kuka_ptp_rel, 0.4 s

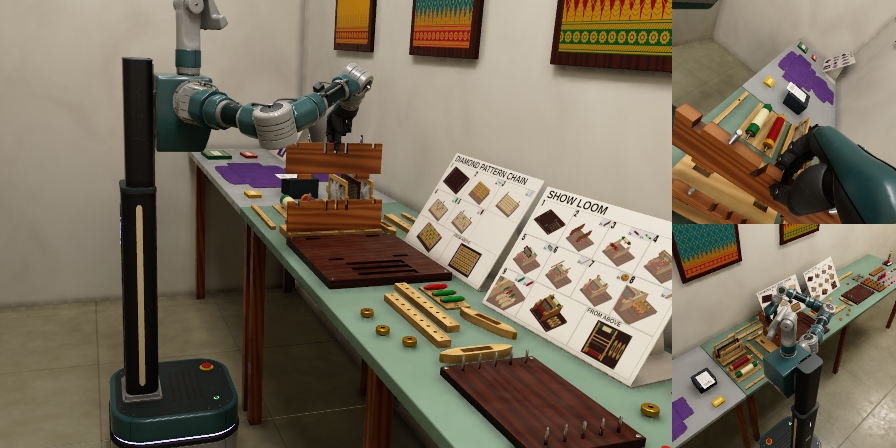R joints 80 68 -61 104 121 -87 -52, 448 -218 1067, 1 0 -100, -1 100 0, 7, tips 15 36 125, 23 58 126, 6 58 126, -10 41 57, -22 41 51. Torso joints 672. Base. Camera -195 -2113 1348, 32 91 -25, 95 -32 5

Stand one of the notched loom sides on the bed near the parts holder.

PTP_REL {A1 -5.85, A2 5.97, A3 0.56, A4 -6.69, A5 0.67, A6 -2.26, A7 -13.58}
GRIP(0.0)
SET_ring({ring_x 0.4, ring_y 1.5, ring_z -1.2})
